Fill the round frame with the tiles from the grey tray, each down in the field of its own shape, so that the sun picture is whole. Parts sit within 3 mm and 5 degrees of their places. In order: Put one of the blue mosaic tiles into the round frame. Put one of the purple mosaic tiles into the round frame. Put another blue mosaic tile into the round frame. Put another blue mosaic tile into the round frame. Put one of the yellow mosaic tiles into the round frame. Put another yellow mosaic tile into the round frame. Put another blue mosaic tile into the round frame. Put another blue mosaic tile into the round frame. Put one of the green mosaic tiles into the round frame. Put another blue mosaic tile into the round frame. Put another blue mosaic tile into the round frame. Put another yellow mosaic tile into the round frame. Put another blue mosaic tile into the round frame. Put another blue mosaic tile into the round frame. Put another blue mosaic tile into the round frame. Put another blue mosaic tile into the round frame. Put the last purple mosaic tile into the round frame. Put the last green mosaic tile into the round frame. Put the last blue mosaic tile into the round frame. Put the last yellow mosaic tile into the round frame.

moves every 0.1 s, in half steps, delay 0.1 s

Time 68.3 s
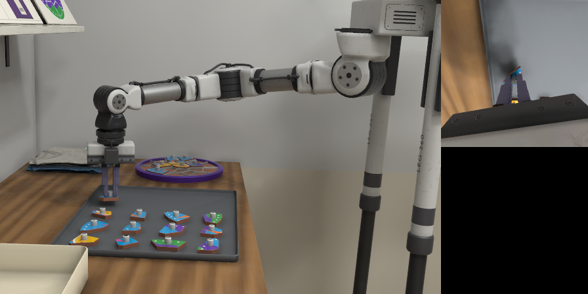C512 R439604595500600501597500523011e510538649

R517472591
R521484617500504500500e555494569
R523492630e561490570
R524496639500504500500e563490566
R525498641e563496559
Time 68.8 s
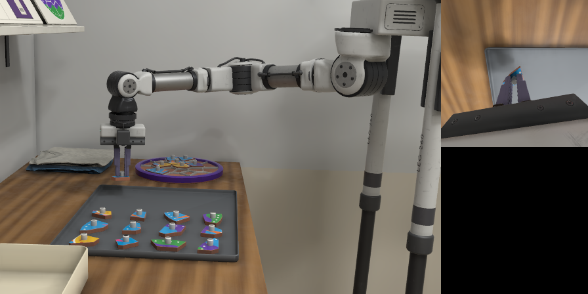C512 R443598619500600501598500521011e521535663

R525500641e563500551
R524502639500502500500e557502543
R524500639500504500500e553494538
R526500638502504499500
R527498640502504499500
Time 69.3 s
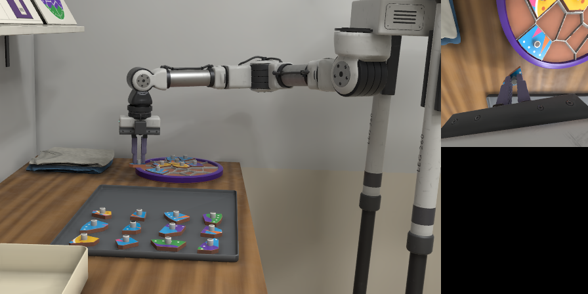C512 R449598654500600500598500519011e536534676

R524500639e538500520
R525502641500504500500e530494515
R523504635e521496510
R521506617e511498505
R516508593502502499500e500498500
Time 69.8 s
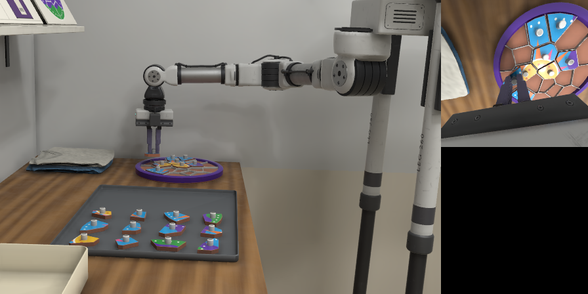C512 R455598690501600499599500516011e545533681

R512504562
R506502537
R501502516501500502500
R499502506
hold
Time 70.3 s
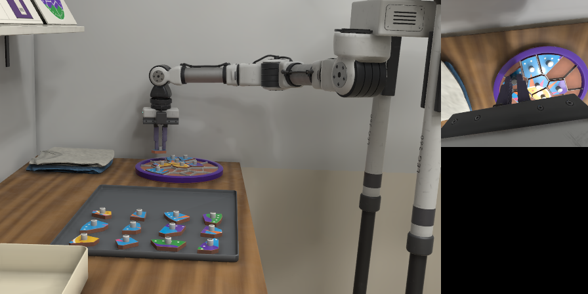C512 R458599705501600500599499515011e545533681

hold
R500514500
R500526500500502500500
R502530499
R500524500
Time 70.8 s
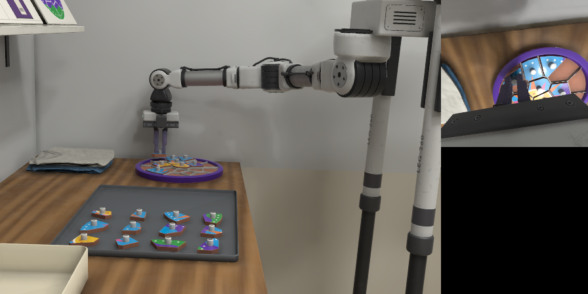C512 R458602705501600500599500514011e544535681

R500518500
R500514500
R500510500
R500506500
hold
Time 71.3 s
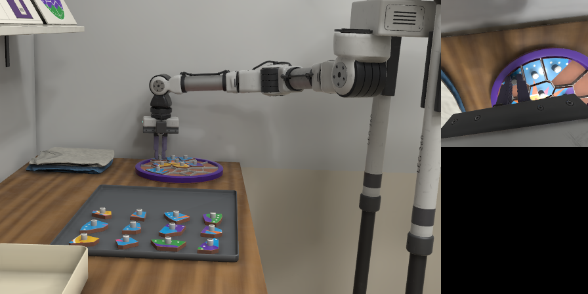C512 R458606705500600500599500514011e544537681

hold
R500502500500500500515
hold
hold
hold
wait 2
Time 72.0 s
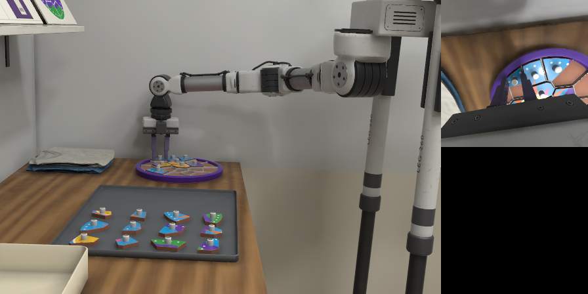C512 R458606705500600500599500514026e544538680

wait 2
R500486500
R500472497
R505466487500498500500
R511472470500496500500
R520478442500492500500e533484519
R527482413500488500500
